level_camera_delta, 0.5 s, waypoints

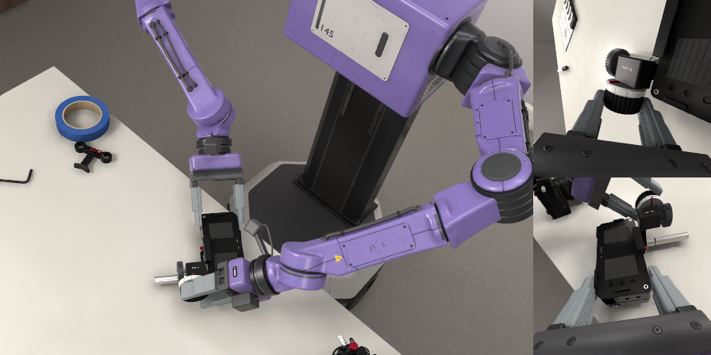R 58 1025 666, 15 54 -83, -98 0 -18, 70. L 26 1016 497, -79 62 -1, 61 78 13, 47. Camera 1840, 12 79 60, 99 -14 0

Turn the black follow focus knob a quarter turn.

R500500500499500500490 L501501501491500548496
